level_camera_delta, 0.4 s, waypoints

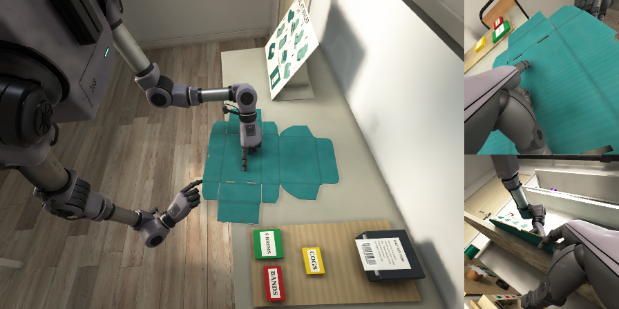R -195 821 371, 67 45 59, 34 -89 30, 52, tips 15 0 125, 25 92 126, 5 43 75, -11 40 66, -27 38 59. L -2 768 529, 0 99 13, -7 -13 99, 96, tips 10 33 112, 31 -149 88, 5 -44 74, -11 -40 66, -27 -37 60. Base. Camera 1559, -7 83 55, 100 8 0

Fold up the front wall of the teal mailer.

R498500500500500500501t500499500i500500500m500500500r500500500l500500500 L479509504500495501500t506495504i499510513m500500500r500500500l500500500 B500500500
